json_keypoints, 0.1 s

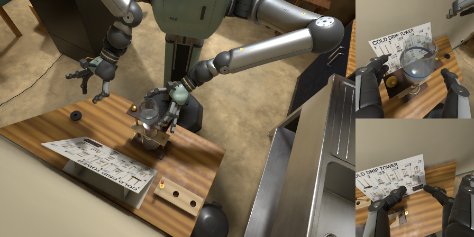R 526 -298 401, 59 -41 -69, -54 -84 3, 36, tips 0 -27 145, 23 99 132, 0 26 146, -23 103 129. L 520 -63 354, 50 -67 -55, -81 -59 -1, 115, tips 0 68 146, 23 -64 147, 0 -65 147, -23 -102 130. Base. Camera 900 13 1039, -46 2 -89, -13 99 9
{"right": {"points": [454.9, -249.1, 483.8, 541.4, -274.6, 399.8, 511.2, -321.7, 401.6], "thumb": [0.0, -27.2, 145.1], "index": [23.0, 99.5, 132.0], "middle": [0.0, 26.5, 146.2], "ring": [-23.0, 102.9, 128.8]}, "left": {"points": [460.1, 17.3, 419.9, 465.4, -102.8, 352.8, 574.5, -23.0, 354.7], "thumb": [0.0, 67.8, 145.5], "index": [23.0, -63.8, 147.1], "middle": [0.0, -65.0, 147.1], "ring": [-23.0, -101.5, 130.2]}, "base": [0.0, 0.0, 0.000]}

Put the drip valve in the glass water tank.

{"right": {"points": [454.4, -248.7, 483.9, 541.0, -274.0, 399.9, 510.6, -321.4, 401.8], "thumb": [0.0, -27.2, 145.2], "index": [23.0, 103.3, 128.1], "middle": [0.0, 26.4, 146.3], "ring": [-23.0, 101.9, 129.4]}, "left": {"points": [447.9, 49.2, 412.5, 465.6, -65.5, 346.3, 557.3, 7.9, 347.8], "thumb": [0.0, 58.8, 144.5], "index": [23.0, -52.8, 146.1], "middle": [0.0, -54.0, 146.1], "ring": [-23.0, -102.4, 129.7]}}
